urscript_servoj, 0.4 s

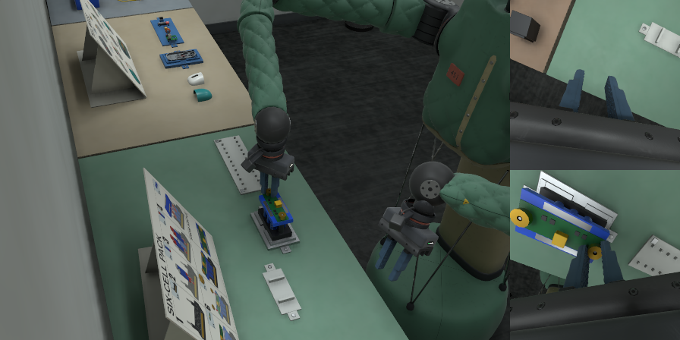R joints 104 27 -112 101 -80 73 37, 762 -19 881, 0 0 -100, 54 -84 0, 18. L joints 87 71 -83 125 68 -84 -122, 702 386 960, 41 10 -91, 8 -99 -7, 30. Torso joints 576. Base. Camera 1331 958 1886, -36 -68 -64, -89 46 2
servoj([1.8195, 0.4779, -1.9491, 1.7685, -1.4046, 1.2673, 0.6497]) # right
rq_move(214) # right
servoj([1.5136, 1.2391, -1.4430, 2.1740, 1.1885, -1.4669, -2.1302]) # left
rq_move(186) # left
set_torso([0.576])
set_base([0.000, 0.000, 0.0000])

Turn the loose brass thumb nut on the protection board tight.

servoj([1.8538, 0.4665, -1.9957, 1.7687, -1.3757, 1.2320, 1.4758]) # right
rq_move(255) # right
servoj([1.5140, 1.2383, -1.4429, 2.1737, 1.1887, -1.4678, -2.1303]) # left
